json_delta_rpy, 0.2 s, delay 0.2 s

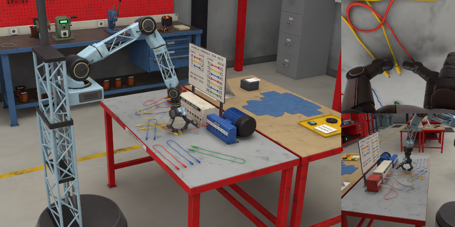R 697 -106 10, 8 -9 -99, 98 -16 10, 20, tips 0 -23 158, 30 123 159, 0 21 160, -30 124 158. Camera -655 -2411 1222, 45 81 -38, 87 -49 0

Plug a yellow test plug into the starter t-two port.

{"arm": {"position": {"x": -0.4, "y": -0.3, "z": -3.2}, "rotation": {"roll": 0.0, "pitch": 1.1, "yaw": 0.0}, "grip": 0.14}}
